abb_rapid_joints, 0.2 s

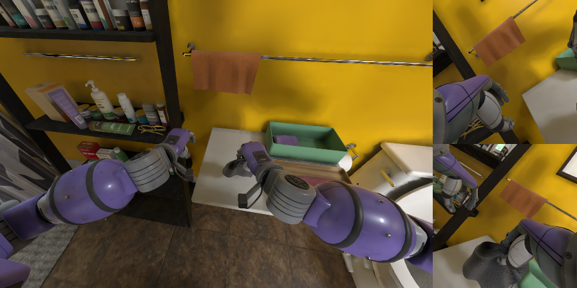R joints 75 43 -76 132 -6 -69 71, 490 -25 156, 48 17 -86, 81 29 51, 6, tips 17 35 125, 25 56 126, 7 56 126, -11 43 56. L joints 53 52 -47 134 -4 -72 66, 513 168 161, 48 0 -88, -88 0 -48, 36, tips 15 -21 124, 23 -73 126, 6 -73 125, -10 -40 66. Torso joints 410. Base. Head 9 45. Camera 174 13 533, 70 11 -70, 16 -99 0
T_ROB_R: MoveAbsJ [75.2,42.8,-75.8,131.9,-5.6,-69.0,71.3], vmax, fine, tool0;
T_ROB_R: g_MoveTo 6.1;
T_ROB_R: Set_thumb [16.5,34.8,124.7];
T_ROB_R: Set_index [24.9,55.8,126.5];
T_ROB_R: Set_middle [7.0,56.1,125.8];
T_ROB_R: Set_ring [-10.8,42.8,55.5];
T_ROB_L: MoveAbsJ [53.4,52.1,-46.7,134.1,-3.5,-72.0,66.1], vmax, fine, tool0;
T_ROB_L: g_MoveTo 36.2;
T_ROB_L: Set_thumb [14.8,-21.4,124.2];
T_ROB_L: Set_index [23.5,-72.6,125.8];
T_ROB_L: Set_middle [6.2,-72.6,125.5];
T_ROB_L: Set_ring [-9.8,-40.0,66.1];
Set_torso [409.9];
Set_base [0.0,0.0,0.0];
Set_head [9.2,44.6];

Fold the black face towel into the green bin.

T_ROB_R: MoveAbsJ [79.7,47.2,-75.6,130.3,2.8,-57.0,67.1], vmax, fine, tool0;
T_ROB_R: g_MoveTo 0.0;
T_ROB_R: Set_thumb [17.3,55.1,117.4];
T_ROB_R: Set_index [21.5,42.9,121.5];
T_ROB_R: Set_middle [5.7,45.7,120.6];
T_ROB_R: Set_ring [-10.8,42.8,55.4];
T_ROB_L: g_MoveTo 36.4;
T_ROB_L: Set_thumb [15.0,-21.6,125.0];
T_ROB_L: Set_middle [6.7,-72.1,125.5];
T_ROB_L: Set_ring [-9.9,-40.7,65.5];
Set_base [0.0,-0.2,0.0];
Set_head [9.3,44.6];
